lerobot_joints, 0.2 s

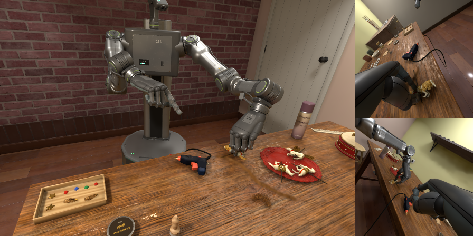R joints 62 -7 68 36 -75 -37, 793 141 141, 24 27 -93, 38 86 35, 0, tips 39 93 113, 34 127 147, 6 48 76, -12 45 70, -26 45 65. L joints 59 35 39 54 -84 -59, 826 445 22, -4 8 -100, -65 75 8, 3, tips 18 -42 148, 19 -71 149, 8 -54 74, -12 -51 66, -26 -50 61. Torso joints 580. Camera 1434 213 426, -91 -1 -42, -4 100 5
{"right_j1.pos": 61.8, "right_j2.pos": -7.2, "right_j3.pos": 67.7, "right_j4.pos": 36.2, "right_j5.pos": -75.0, "right_j6.pos": -36.7, "right_grip.pos": 0, "right_thumb_x.pos": 38.7, "right_thumb_y.pos": 93.2, "right_thumb_z.pos": 112.7, "right_index_x.pos": 33.9, "right_index_y.pos": 126.8, "right_index_z.pos": 147.4, "right_middle_x.pos": 6.2, "right_middle_y.pos": 47.8, "right_middle_z.pos": 76.3, "right_ring_x.pos": -11.7, "right_ring_y.pos": 44.7, "right_ring_z.pos": 70.1, "right_little_x.pos": -26.2, "right_little_y.pos": 44.6, "right_little_z.pos": 65.1, "left_j1.pos": 58.6, "left_j2.pos": 35.4, "left_j3.pos": 38.7, "left_j4.pos": 53.6, "left_j5.pos": -84.2, "left_j6.pos": -59.2, "left_grip.pos": 2, "left_thumb_x.pos": 17.6, "left_thumb_y.pos": -41.8, "left_thumb_z.pos": 147.5, "left_index_x.pos": 18.7, "left_index_y.pos": -70.8, "left_index_z.pos": 148.5, "left_middle_x.pos": 7.8, "left_middle_y.pos": -54.0, "left_middle_z.pos": 74.3, "left_ring_x.pos": -11.9, "left_ring_y.pos": -51.5, "left_ring_z.pos": 66.5, "left_little_x.pos": -26.4, "left_little_y.pos": -49.9, "left_little_z.pos": 60.7, "t1.pos": 580.2}

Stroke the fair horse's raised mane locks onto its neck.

{"right_j1.pos": 61.8, "right_j2.pos": -7.2, "right_j3.pos": 67.7, "right_j4.pos": 36.2, "right_j5.pos": -75.1, "right_j6.pos": -36.7, "right_grip.pos": 0, "right_thumb_x.pos": 39.4, "right_thumb_y.pos": 92.6, "right_thumb_z.pos": 112.7, "right_index_x.pos": 35.1, "right_index_y.pos": 131.7, "right_index_z.pos": 143.8, "right_middle_x.pos": 6.3, "right_middle_y.pos": 47.5, "right_middle_z.pos": 76.5, "right_ring_x.pos": -11.8, "right_ring_y.pos": 44.8, "right_ring_z.pos": 70.3, "right_little_x.pos": -25.9, "right_little_y.pos": 45.1, "right_little_z.pos": 65.4, "left_j1.pos": 58.6, "left_j2.pos": 35.4, "left_j3.pos": 38.7, "left_j4.pos": 53.6, "left_j5.pos": -84.3, "left_j6.pos": -59.1, "left_grip.pos": 1, "left_thumb_x.pos": 18.1, "left_thumb_y.pos": -41.3, "left_thumb_z.pos": 147.6, "left_index_x.pos": 18.7, "left_index_y.pos": -70.8, "left_index_z.pos": 148.6, "left_middle_x.pos": 7.7, "left_middle_y.pos": -53.2, "left_middle_z.pos": 75.1, "left_ring_x.pos": -12.1, "left_ring_y.pos": -51.7, "left_ring_z.pos": 66.2, "left_little_x.pos": -25.8, "left_little_y.pos": -49.5, "left_little_z.pos": 60.9, "t1.pos": 580.3}
